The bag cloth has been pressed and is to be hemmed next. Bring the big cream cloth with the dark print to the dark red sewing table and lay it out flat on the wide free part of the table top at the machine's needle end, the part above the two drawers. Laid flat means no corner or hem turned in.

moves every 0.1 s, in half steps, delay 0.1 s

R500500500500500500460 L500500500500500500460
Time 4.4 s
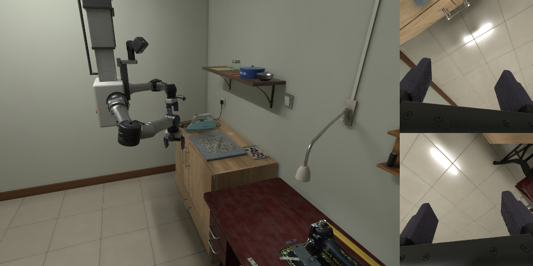C522 R464654575505599510597498474094e421600500 L450634689509599493463497407094e407595764

R509502511500504498460 L506506502500496498460
R522506526502512494460 L518516503502492494460
R540512547507522491500 L532528507505484488460
R555516565509530487460 L545538510505478484460
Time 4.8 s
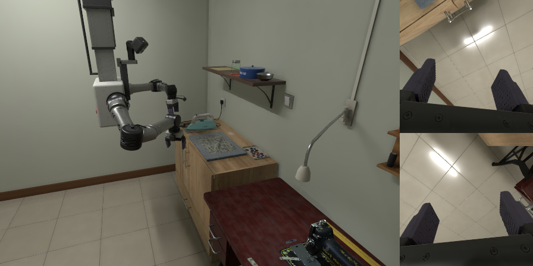C522 R468656580509599511594495466082e424611504 L454637690514599495468500405074e408596763

R568518578509534483460 L553546512504472480460
R572520584512538481460 L557548515504470478467
R573520586514538481500 L557550513504470478500
R574520584516538481500 L559550511504472476500
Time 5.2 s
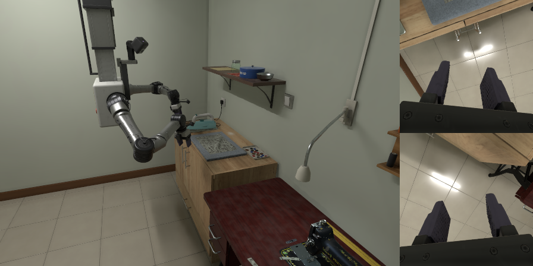C522 R483659596524596515581489443046e433634519 L465646693528596502489506401038e410602761

R574520584518538481500 L559550511502472476500
R572520584519538483500 L559548513500472474500
R573520586521536484500 L557550513500472474500
R573520586521536484500 L557550513500472474500
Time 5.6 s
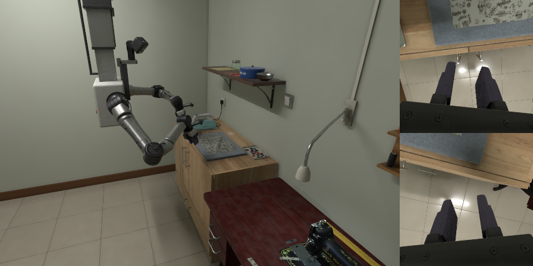C522 R498663614539590519562490422033e441647538 L477657695542590510510507401032e411609758

R572518582521534484500 L557546511498474474500
R568518578523532484500 L553544512496476476500
R555516563519526485500 L545538510496480480500
R540512547515520489500 L532528507497486484500
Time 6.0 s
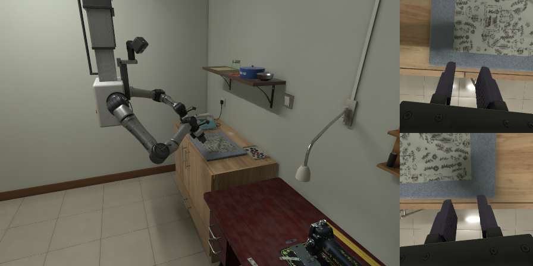C522 R511667630552582522542497409033e444654555 L488666698554583517527502404032e413617753

R524506526509510493500 L518516503499492490500
R511502509504504498500 L508506501
R502500500
hold
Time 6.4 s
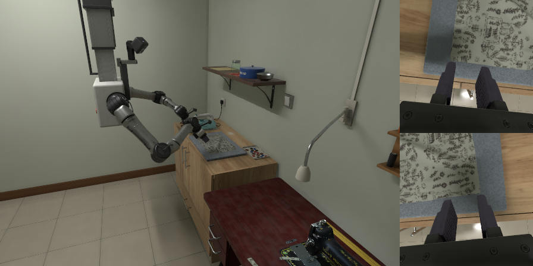C522 R514668633555580522537500407033e445656559 L491668698557580518531500405032e413619752

hold
hold
R510516503 L510516505
R521536508 L521536510
R535558515500500502500 L533558517500500502500
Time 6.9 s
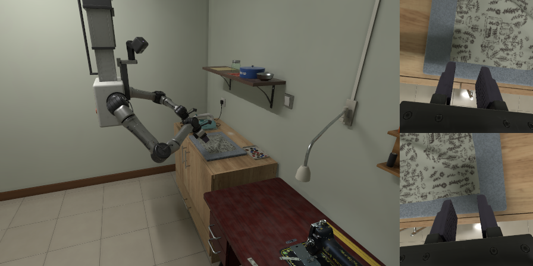C522 R515669633556580523538500407033e445656559 L491669698557580518531500405032e413619752

R541568517498500504500 L541566519500500504500
R539566517 L539564519
R533554513 L531554514498500502500
R521540508500500502500 L521542510
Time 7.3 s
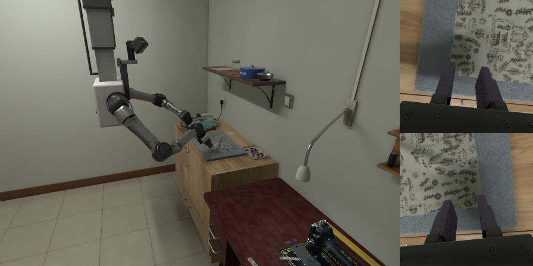C522 R523683637554581522537500407033e445658567 L500683703555581518531501405032e415625746

R514530505 L513532507
R510524505 L510524505500500500500
R506524502 L506524502
R504524502 L504524500
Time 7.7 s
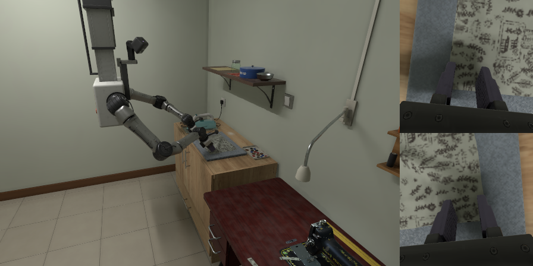C522 R526689638553582522538500407033e446658569 L502689704555582518531500405032e415628743

R502524500 L502524500
hold
R500512500500500500497 L500512502
R498512500500500500496
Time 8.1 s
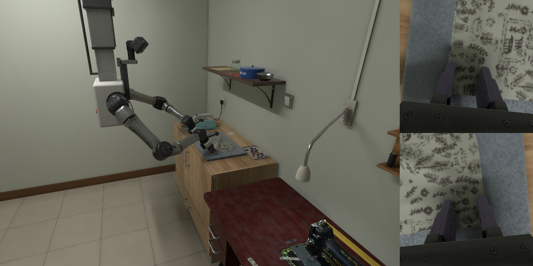C522 R527691639554582522538500407033e445658570 L503691704555582517531500405032e415629742

R498512500500500500509
hold
R498512500500500502490
R498512500500500502503
R498512498
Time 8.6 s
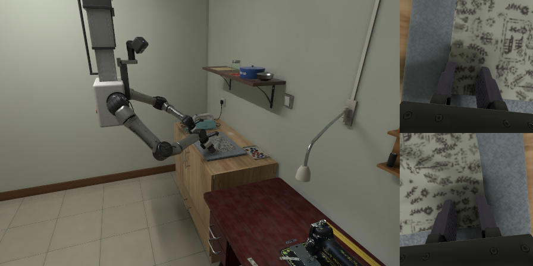C522 R527691639554582522538500407031e445658570 L503691704555582517531500405032e415629743

hold
hold
hold
hold
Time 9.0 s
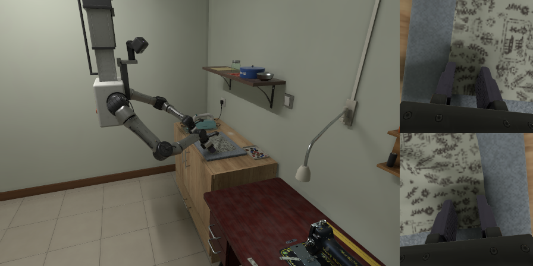C522 R527691639554582522538500407032e445658570 L503691704555582517531500405032e415629743

R496510498 L498510502
R496506498500500502490 L498506502500500500490
R496506498500500502490 L498506502500500500490
R496506498500500502490 L498506502500500500490
L498506500500500500490
R496506498500500500490 L498506500500500500490
R496506498500500500490 L498506502500498500490
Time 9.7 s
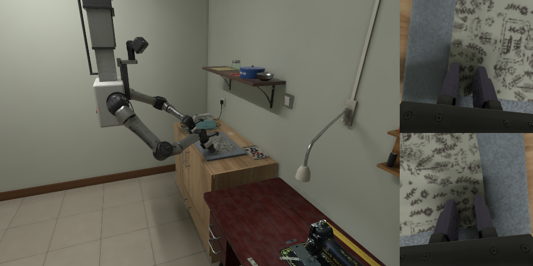C522 R527691639553582522538500407022e445658570 L503691704555582517530500405015e415629743

R496506498500500500490 L498506502500498500493
R496506498500500502490 L498506502502500500495
R496506500500500502493
R498506500500502502494
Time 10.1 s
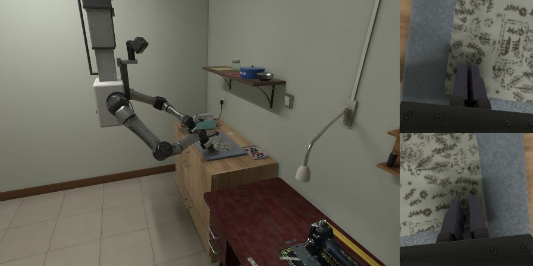C522 R527691639553582522538500407008e445658570 L503691704555582518531500405004e415629742

R498506498
R498506496498500500495
L496506502500500502490
hold
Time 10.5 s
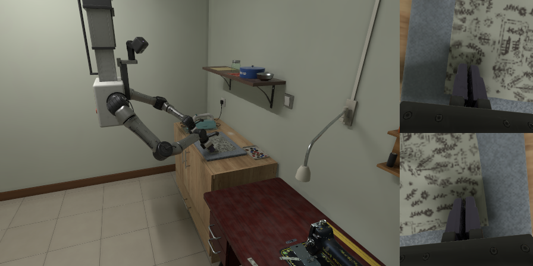C522 R527691639553582522538500407004e445658570 L503691704555582517530500405002e415629742

hold
R498506496 L496506504
hold
hold
hold
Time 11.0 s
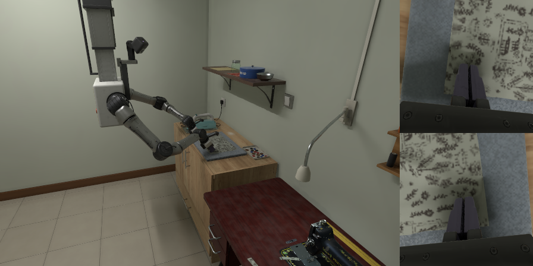C522 R527691639553582522538500407002e445658570 L503691704555582517530500405002e415629742

hold
R502486496 L500486504
R506466498 L504466506
R512446503 L511446511
R518436505 L515436513
R517430507 L517430515502498498500
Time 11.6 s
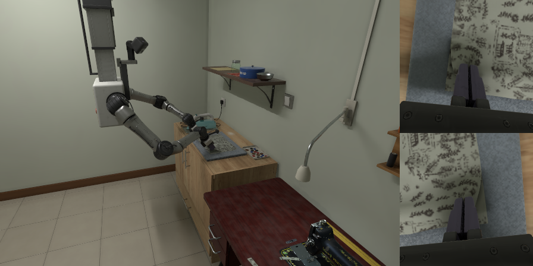C522 R528684640553582522538500407002e449655571 L505684704555582517530500405002e417624744

R517426507500500498500 L517428517
R519416512 L519416520502500498500
R523402514500502498500e532466525 L522402522
R527394518500502498500 L524392526500500498500
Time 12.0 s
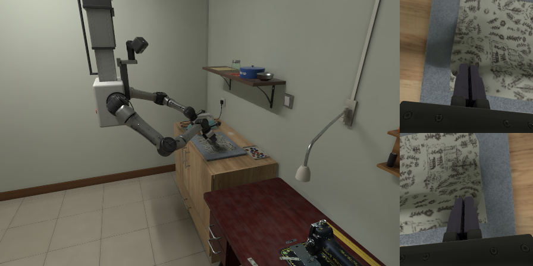C522 R532668642554581522538500407002e454649574 L508668707556581518530500405002e418616747

R525392518 L524392526502500498500e507434515
R523392518500500496500 L522392524502500498500
R521390518e543432513 L520390524502500498500
R517390517500500496500e541428511 L516390525
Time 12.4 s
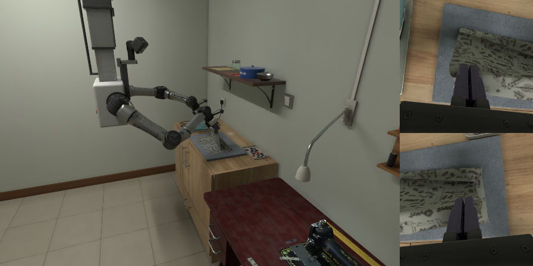C522 R536649646555580523537501407002e460642578 L512649711557580518530500405002e419606749

R513390515 L510390525502500496500
R503392516500502498500 L502390524
R495390518500502496500 L494390526502498496500
R487390517e527428510 L486390525
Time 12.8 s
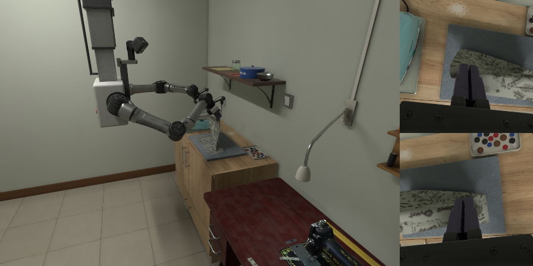C522 R538624651557579523537501407002e469626583 L514624715559579518530500405002e418592752

R479392516500500496500e526424504 L478394522502500496500
R469394514500500496500e522422496 L468394522
R461396513500500496500e518426499 L460396521502500496500
R457398513500502496500e516418497 L456396521502500496500
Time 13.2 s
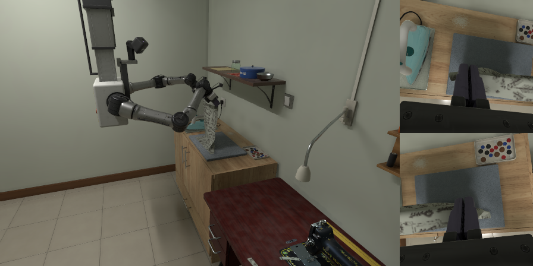C522 R532603654560577524537500407002e473611584 L510603719561577519530500405002e414582756

R457398513e512422503 L454398520502500496500
R457402513500500496500e508420497 L456402521
R459412513e506426504 L458412519502500498500
R467430507500500498500e504438500 L467430515502500498500
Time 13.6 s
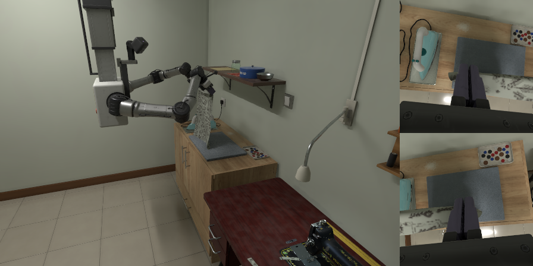C522 R525585657561575524537500407002e475599584 L502585722563575519529500404002e410575759

R478452504e500450496 L477450512e487478507
R488474501500502498500e499468492 L487472509e490482505
Le494494504
hold
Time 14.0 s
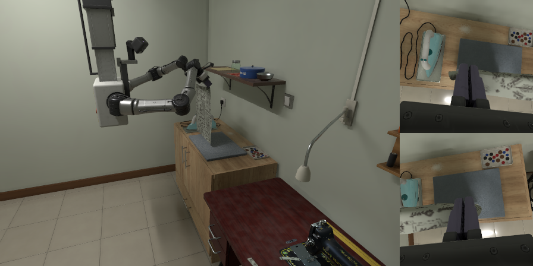C522 R519574659562574524536500407002e475588584 L497574724564575519529500404002e407569761

hold
hold
hold
B500497500
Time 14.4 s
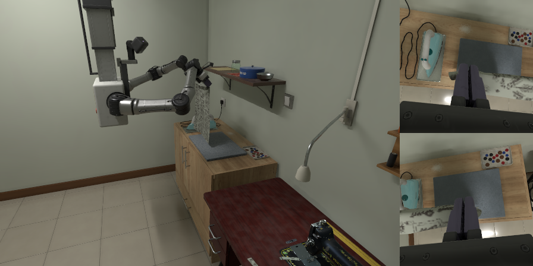C522 R519574659562574524536500407002e475588584 L497574724564575519529500404002e407569761

B500491500
B500484500
B500478500
B500472500
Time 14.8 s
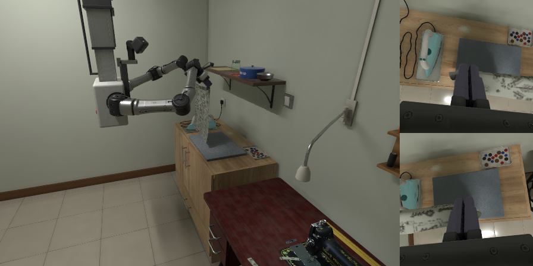C522 R521574655562574524536500407002e477588578 L498574720564575519529500404002e409569756

B500466500
B500460500
B500455501
B500450501
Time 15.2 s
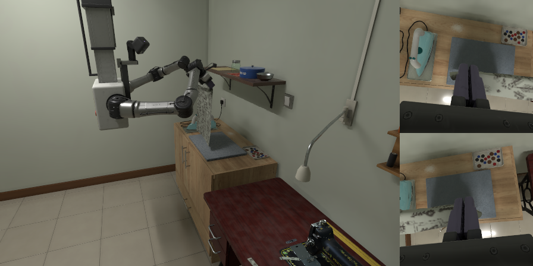C522 R525574641562574524536500407002e482588564 L503574706564575519529500404002e414569741

B500445500
B500441500
B499437500
B499433501
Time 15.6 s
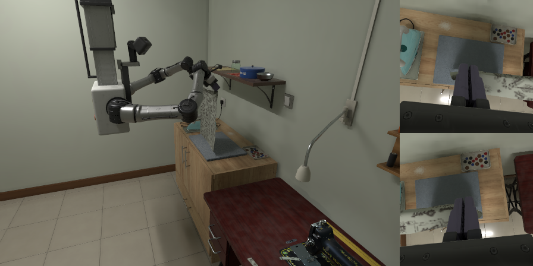C522 R533574620562574524536500407002e490588541 L510574685564575519529500404002e421569718

B500430501
B500428501
B500426500
B500424500
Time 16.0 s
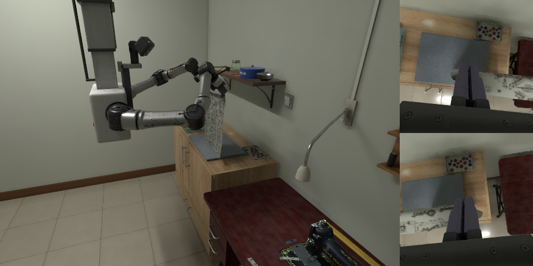C522 R543574592562574525536500407002e500588513 L520574657564575519530500404002e431569690

B499423500
B499422500
B500423501
B500423501
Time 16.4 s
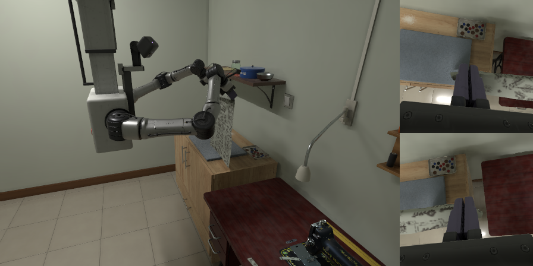C522 R553574562562574525536500407002e510588483 L530575627563575519530500404002e441569660

B499424501
R500500496 B499425500
B500427500
B500430500
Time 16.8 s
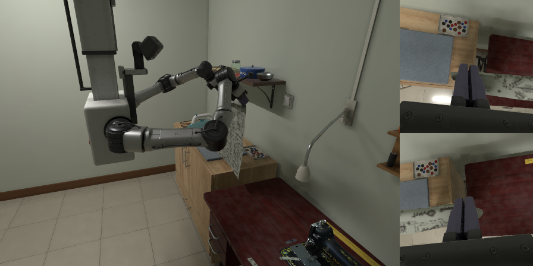C522 R562574536562574525537500407002e518588461 L539574601563575520530500405002e448569638

B499433501
B499436501
B500440500
B500444500
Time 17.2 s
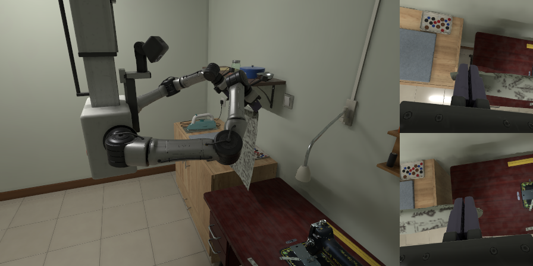C522 R572574507562574525537500407002e529588428 L549575572563575520530500405002e460569606

B499449500
B499454500
B500459500
B500465500
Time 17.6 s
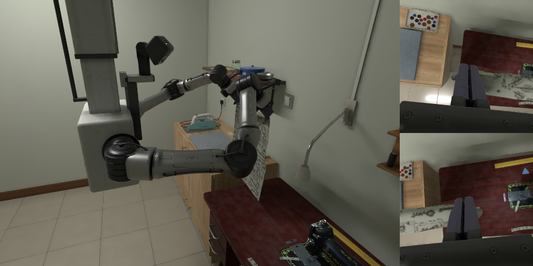C522 R578574489562574525537500407002e534588414 L555574554563575520530500405002e465569591

B499471501
B500477501
B500483500
B500490500
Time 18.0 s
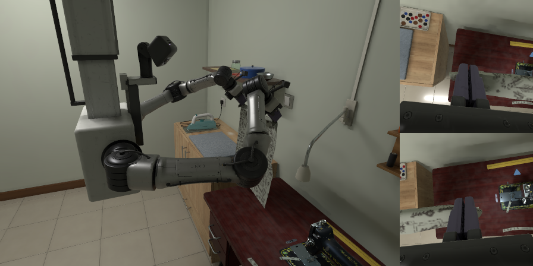C522 R582574477562574525537500407002e539588400 L559575542563575520530500405002e469569577

hold
hold
hold
hold
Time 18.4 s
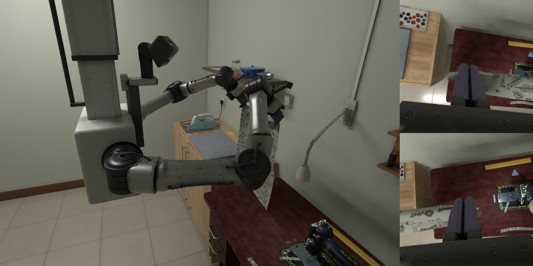C522 R583574476562574525537500407002e539588400 L560574541563575520530500405002e469569577

hold
hold
hold
R500500500500500500500 L500500500500500500500
